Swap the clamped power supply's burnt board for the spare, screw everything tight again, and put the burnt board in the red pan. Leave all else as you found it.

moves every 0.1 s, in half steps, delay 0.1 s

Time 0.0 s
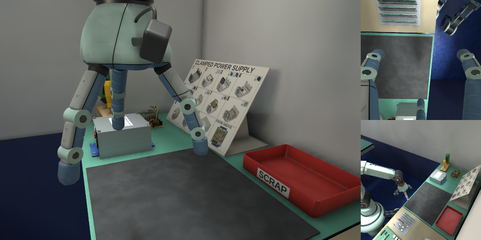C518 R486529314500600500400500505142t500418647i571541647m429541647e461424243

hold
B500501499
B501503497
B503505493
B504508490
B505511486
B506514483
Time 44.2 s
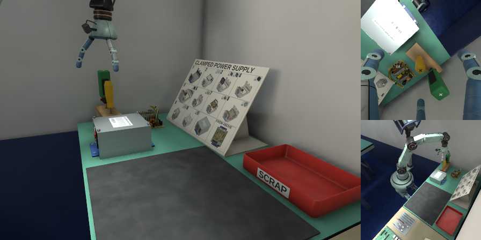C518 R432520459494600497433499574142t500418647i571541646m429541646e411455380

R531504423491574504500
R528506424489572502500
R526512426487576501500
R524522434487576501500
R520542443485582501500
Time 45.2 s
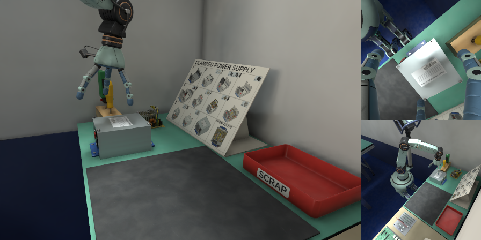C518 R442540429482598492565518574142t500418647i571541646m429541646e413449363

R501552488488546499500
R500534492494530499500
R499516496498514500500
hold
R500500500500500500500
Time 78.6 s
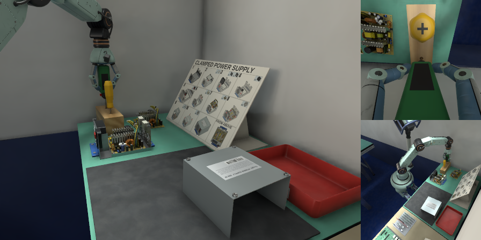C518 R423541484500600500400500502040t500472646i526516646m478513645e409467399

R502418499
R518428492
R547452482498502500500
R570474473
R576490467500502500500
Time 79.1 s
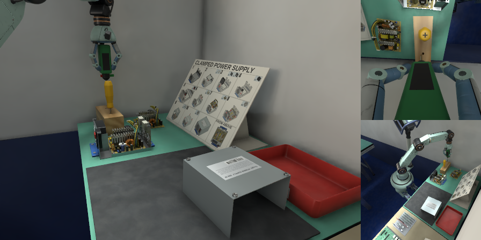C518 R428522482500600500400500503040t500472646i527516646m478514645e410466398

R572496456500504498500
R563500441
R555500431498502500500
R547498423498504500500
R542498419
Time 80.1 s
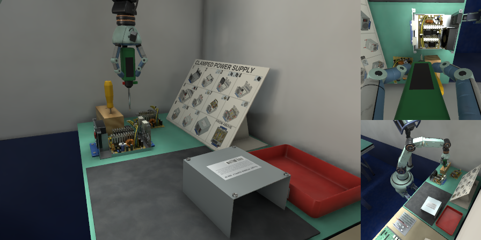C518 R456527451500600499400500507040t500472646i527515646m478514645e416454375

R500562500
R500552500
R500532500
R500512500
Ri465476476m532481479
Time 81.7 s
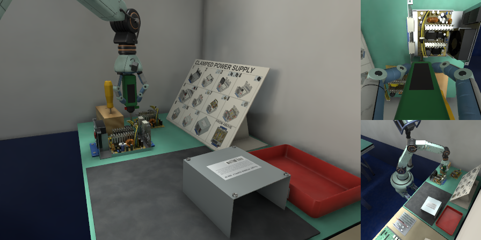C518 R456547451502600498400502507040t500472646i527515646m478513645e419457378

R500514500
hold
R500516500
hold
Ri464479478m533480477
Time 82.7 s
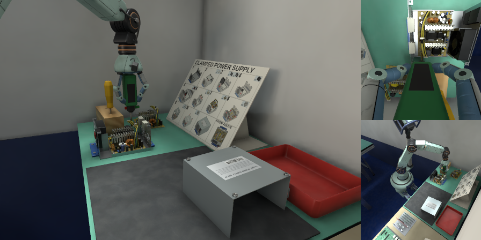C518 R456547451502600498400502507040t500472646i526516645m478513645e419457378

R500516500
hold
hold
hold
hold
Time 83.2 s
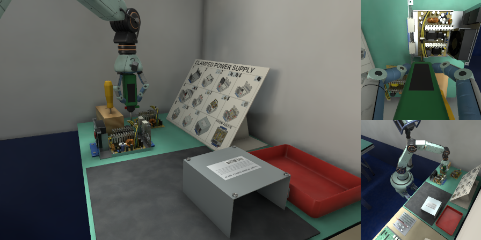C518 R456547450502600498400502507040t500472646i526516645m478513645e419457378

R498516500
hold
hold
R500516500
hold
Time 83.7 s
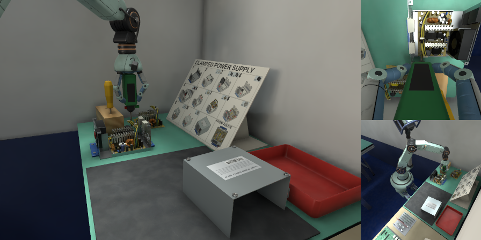C518 R456547450502600498400502507040t500472646i526516645m478513645e418457378

R500516500
hold
R500514500
hold
hold
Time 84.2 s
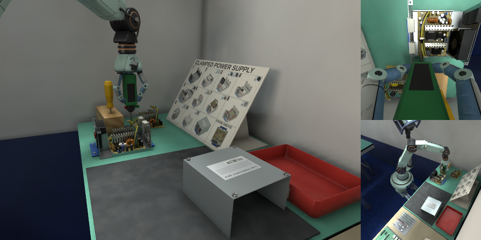C518 R456546450502600498400502507040t500472646i526516645m478513645e418457378

hold
hold
R500512500
hold
hold
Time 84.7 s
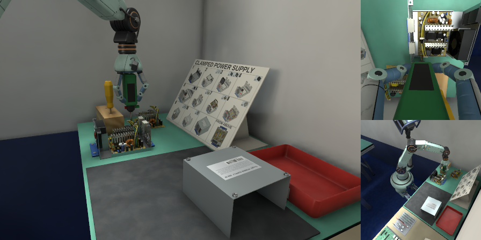C518 R456546450502600498400502507040t500472646i526516645m478513645e419457378

hold
hold
hold
hold
hold
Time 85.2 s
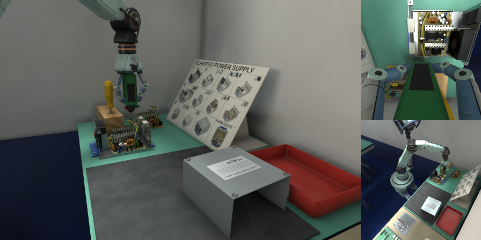C518 R456546450502600498400502507040t500472646i526516645m478513645e419457378

hold
hold
hold
hold
hold
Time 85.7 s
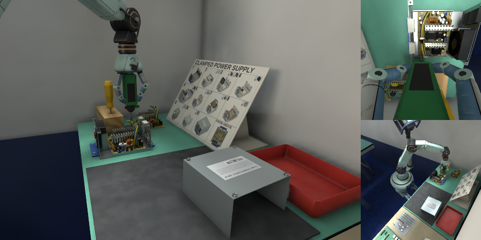C518 R456546450502600498400502507040t500472646i526516645m478513645e419457378

hold
hold
R500504500
R500498500
R500496500
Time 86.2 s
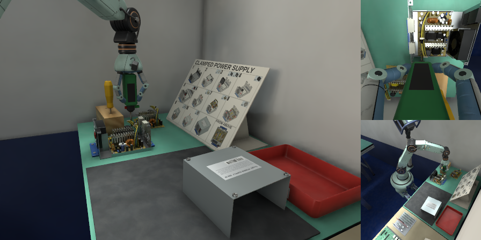C518 R456546450502600498400502507040t500472646i526516645m478513645e418457378

R500492500
R498482500
R492476500
R471476501
R449480498
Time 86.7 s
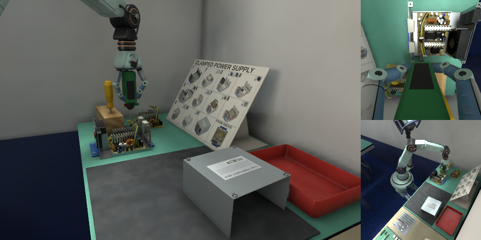C518 R455543450501600498400502507040t500472646i526516646m478513645e418456377

R438488483
R435496470
R449504463
R468508463
R485506478
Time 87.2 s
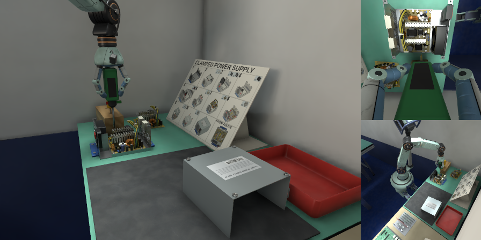C518 R440542445502600498400502507040t500472646i526516646m478513645e412450369

hold
hold
hold
hold
hold
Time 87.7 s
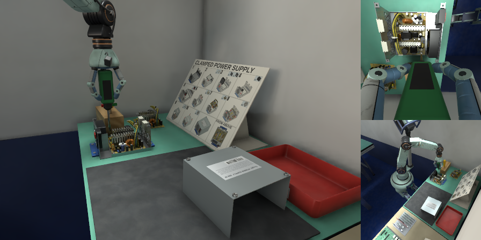C518 R438543442501600498400502507040t500472646i526516646m478513645e411449367

hold
R500500500
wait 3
R498504501
R497510503
R498512501
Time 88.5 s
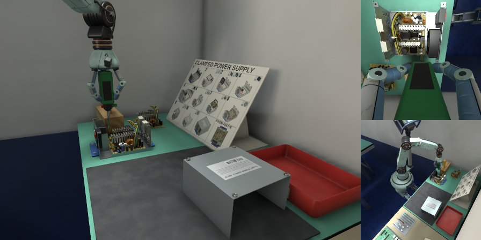C518 R438544442501600498400502507040t500472646i526516646m478513645e411449367

R498512500
R500512500
R500512500
R500512500
R500516500
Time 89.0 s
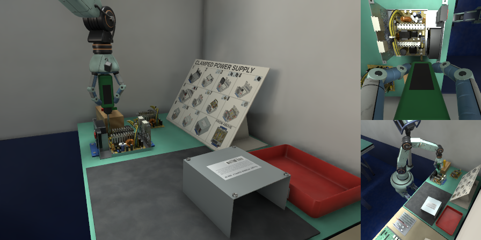C518 R438547443501600498400502507040t500472646i526516646m478513645e411450368

R500518500
R500520500
hold
hold
hold
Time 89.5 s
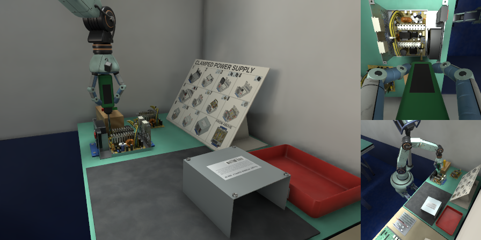C518 R438547442502600498400502507040t500472645i526516645m478513645e411450369

hold
R498522500498500501500
hold
hold
hold
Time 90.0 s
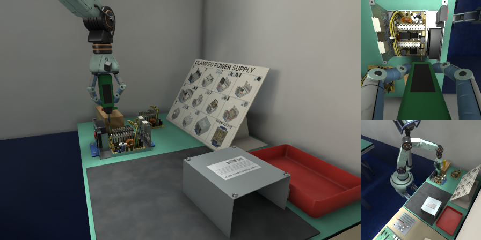C518 R438546443502600497400502508040t500472645i526516645m478513645e411450369

hold
R502520500
R503520503
R501520502
hold
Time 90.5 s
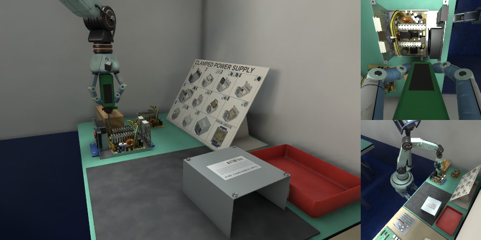C518 R438546443502600497400502508040t500472645i526516645m478512644e411450369

hold
R500520500
R498520500
R498520500
R500514500
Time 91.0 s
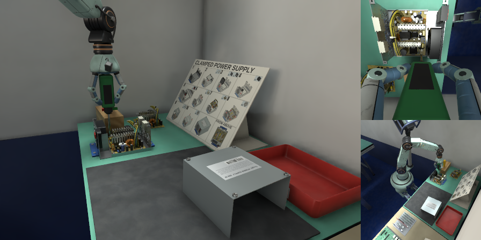C518 R438547443502600497400502508040t500472645i526516645m478512644e411450369

R500512500
hold
hold
hold
R500510500
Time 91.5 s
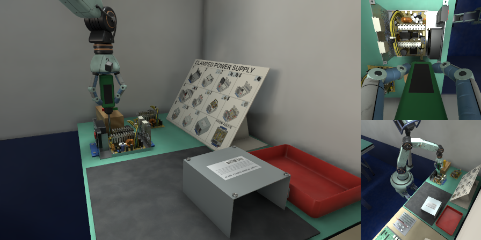C518 R438547443502600497400502508040t500472645i526516645m478512645e412450370

hold
hold
R500510500
hold
hold
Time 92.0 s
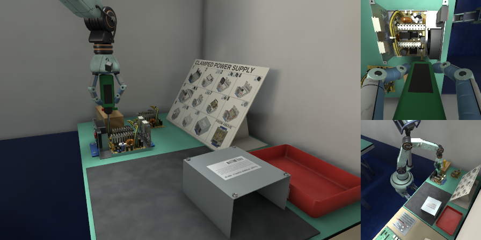C518 R438547443501600497400502507040t500472645i526516645m478513645e412450369

hold
hold
hold
hold
R500498502
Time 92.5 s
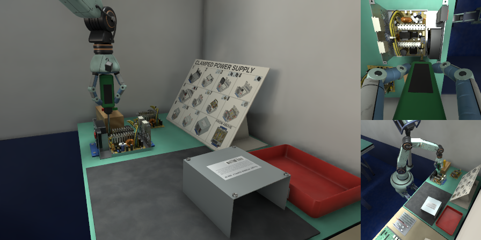C518 R438547443501600497400502507040t500472645i526516645m478513645e412450369

R498488500
R498478500
R500472500
hold
R500494500
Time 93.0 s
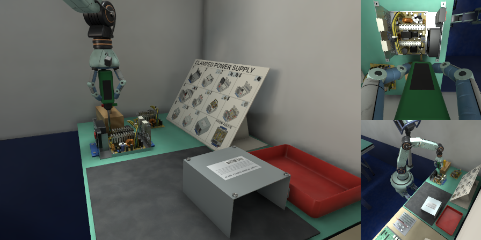C518 R438542443502600497400502507040t500472645i526516646m478513645e411450368

hold
hold
R500506498
R501514496502500500500
R501516496
R500514498
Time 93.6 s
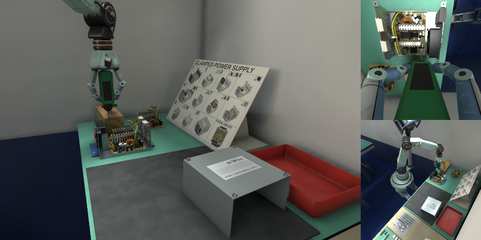C518 R438544443501600498400501507040t500472645i526516646m478513645e411450368

R498512500
R498516500
R500520500
R501524502
R501522502
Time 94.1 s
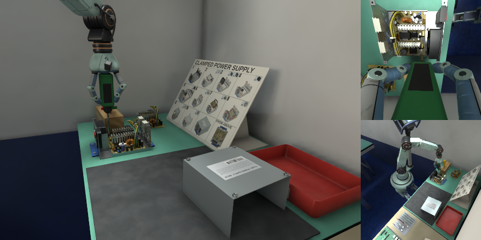C518 R438546442501600498400501507040t500472646i526516645m478512645e411450368

R500520500
hold
hold
R498518501
R498510501
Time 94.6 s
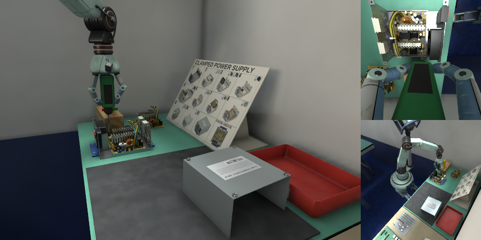C518 R439547442501600498400502508040t500472645i525516645m477512645e412450369

R498502500
R498494500
R500486500
R500478500
R500478500
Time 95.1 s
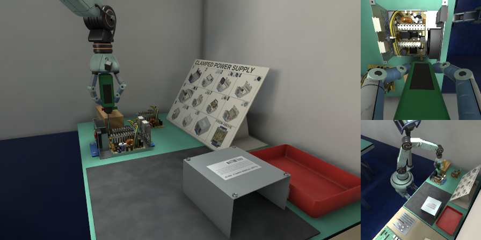C518 R438545442501600498400501507040t500472645i526516646m478512645e411450368

R500486500
R500494500
hold
hold
R498504500
R496510499498500500500
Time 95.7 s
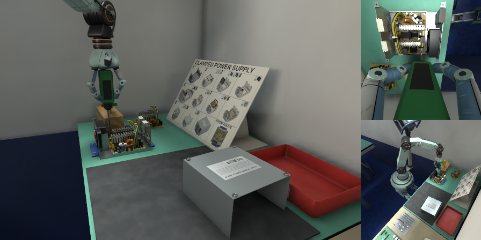C518 R438543442501600498400501507040t500472645i526516646m478512645e411449367

R498514500
R500514498
R500512498
R500514500
R500514500
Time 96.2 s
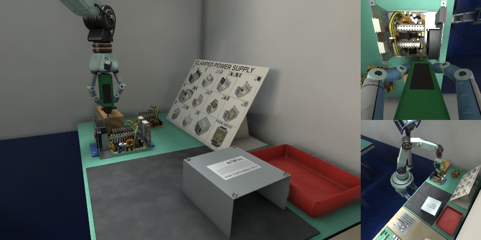C518 R438546442501600497400502507040t500472645i526516646m478512645e411450368

R500518500
R500518500i465479477m532481478
R500518500
R500518500
hold
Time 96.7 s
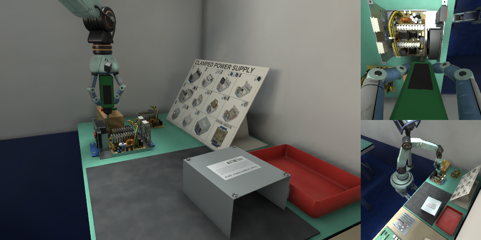C518 R438547442501600498400502507040t500472646i525516645m478512644e411450369

R500518500i466479479m533482479
hold
hold
R500510500
R500500500
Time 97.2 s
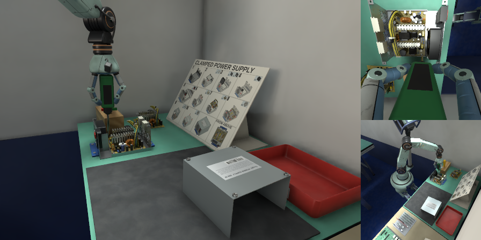C518 R438547442501600498400502507040t500472645i525516645m477512644e411450369

R500492500
R500484500
R500478500
R500478500
R500486500
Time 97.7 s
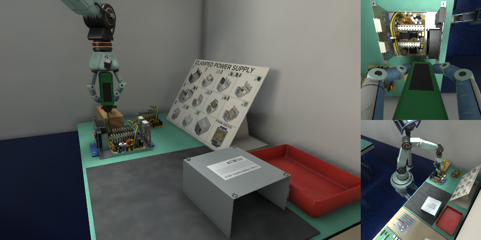C518 R438544442501600497400502507040t500472646i525517645m477512645e411450368

hold
Ri466478478m534482477
hold
R500494500
R500478500
R500458500
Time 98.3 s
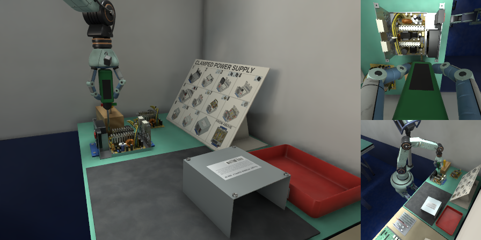C518 R438542442501600497400502507040t500472646i525517645m477512645e411449367

R500442500502500499500
R500434498
R505432489
R510440476
R520462451
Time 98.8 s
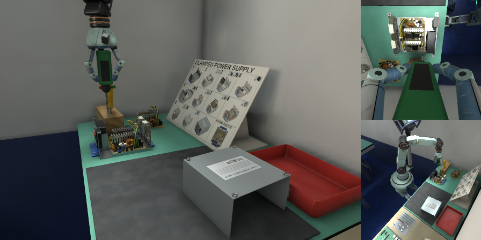C518 R439526440502600498400502507040t500472646i525517645m477512645e409447362

R527484428
R532494417
R533498415
R532502419
R527508428
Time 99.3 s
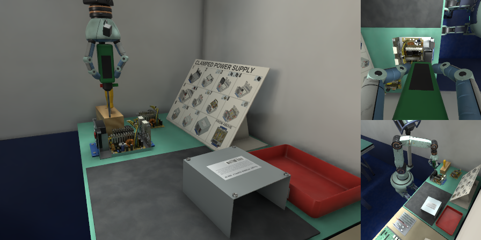C518 R447523420502600499400502507040t500472646i525517645m477512645e404444349

R518530451
R509554478
R503564495499500498500
R500564498
R500556500
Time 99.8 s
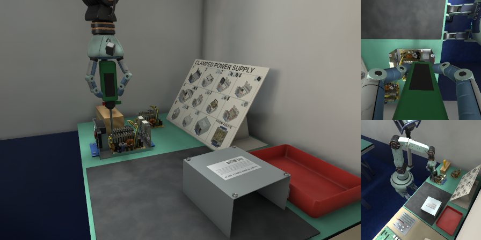C518 R450535412502600498400503507040t500472646i525517645m477512645e402443345

R500542500
R498522500
hold
hold
hold
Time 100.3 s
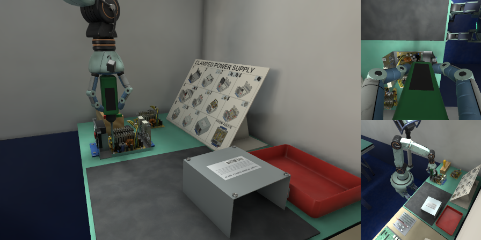C518 R450543411503600498400503507040t500472646i525517645m477512645e404444348

R500502500
R498508500
R498512500
R500512500
R500512500
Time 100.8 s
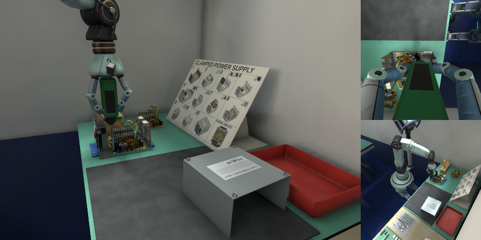C518 R450545411503600498400503507040t500472646i525517645m477512645e404444349

R500512500
R500512500t500529486m534481477
R500512500
R500514500
R500514500
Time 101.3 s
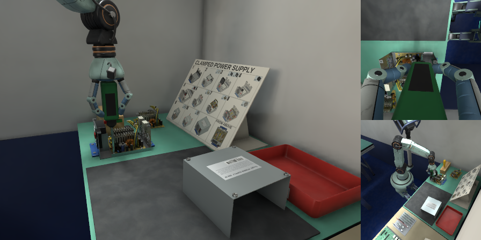C518 R450547412503600498400503507040t500472646i525517645m477512645e405444350

hold
R499516498
hold
hold
R500516500
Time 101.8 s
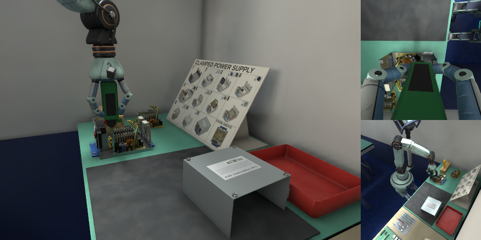C518 R450547411503600498400503507040t500472646i525516645m477512645e405444350

hold
hold
hold
hold
hold
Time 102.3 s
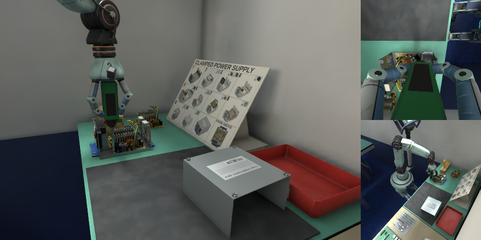C518 R450547412503600498400503507040t500472646i525516645m477512645e405444350

hold
hold
hold
hold
R500516500
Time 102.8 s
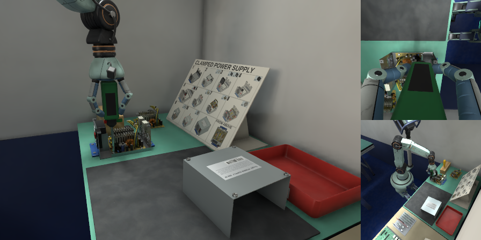C518 R450547412503600498400503507040t500472646i525516645m477512644e405444350

hold
hold
R499516498
hold
R500516500
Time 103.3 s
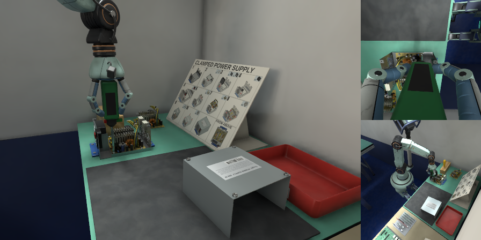C518 R450547411503600498400503507040t500472646i525516645m477512644e405444350

hold
R498514500
hold
hold
hold
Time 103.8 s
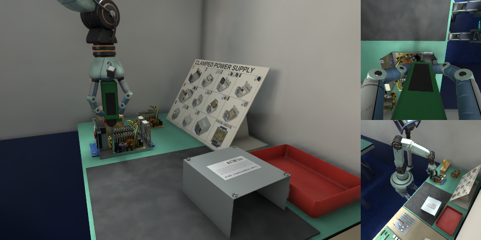C518 R450547412503600498400503507040t500472646i525516645m477512645e405444350

R500512500
hold
hold
hold
hold
